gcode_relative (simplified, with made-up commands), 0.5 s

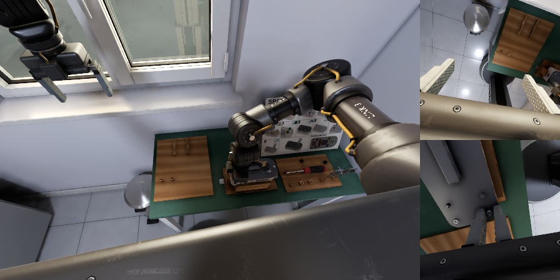R 360 -163 130, 0 0 -100, -99 13 0, 14. L 531 252 481, 0 0 -100, 0 -100 0, 110. Base. Camera 119 -13 802, 54 -10 -84, -18 -98 0

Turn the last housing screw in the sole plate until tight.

T1 G91 G1 X0.0 Y0.0 Z0.0 A0.0 B0.0 C62.3 S13.5
